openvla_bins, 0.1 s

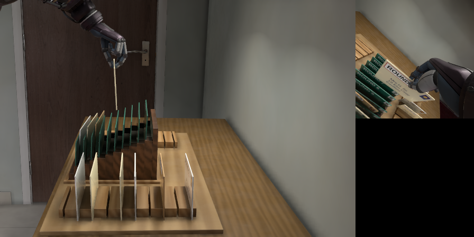R -178 -152 1199, 1 97 25, 99 -4 11, 0, tips 12 34 104, 21 45 105, 5 46 105, -8 34 48, -18 34 44. Base. Camera 521, 4 -96 -26

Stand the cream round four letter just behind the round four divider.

121 131 144 128 128 128 0 128 128 128 128 128 128 128 128 128 128 128 128 128 128 128 128 128 128
